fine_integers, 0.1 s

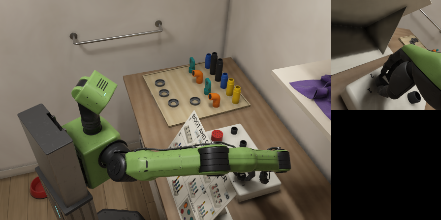R 463 -391 91, 4 10 -99, -12 99 10, 26, tips 15 26 124, 24 67 125, 6 67 125, -10 43 56. Base. Camera -283 -853 1187, 46 59 -67, 78 -63 -2
46292,-39131,9069,-1821,30910,1578,2631,1526,2552,12406,2390,6706,12487,583,6660,12465,-991,4274,5606,0,0,0

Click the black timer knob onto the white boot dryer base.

46294,-39162,8449,-1779,30927,1522,1154,1566,3861,12104,2295,6055,12315,634,6035,12290,-989,4238,5615,-1,0,-2
